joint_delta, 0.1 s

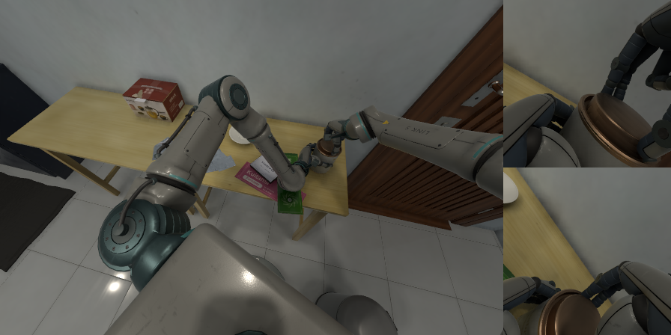R joints 120 6 43 80 97 32 -157, 631 51 862, 6 -10 -99, 80 60 -1, 64, tips 14 7 123, 24 85 123, 6 85 123, -8 29 70, -16 30 61. L joints 102 18 32 102 -25 79 19, 632 53 791, 69 -64 -34, -68 -74 0, 86, tips 16 3 123, 21 -100 120, 5 -95 123, -12 -95 119, -28 -94 102. Torso joints 728. Camera 106 40 1371, 44 31 -84, 58 -82 0

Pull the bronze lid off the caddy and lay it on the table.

R502503499504496493507485t508561472i496461492m500465489r500499497l501500499 L498500499497504495499485t500434482i499529503m499520498r500512501l500500500
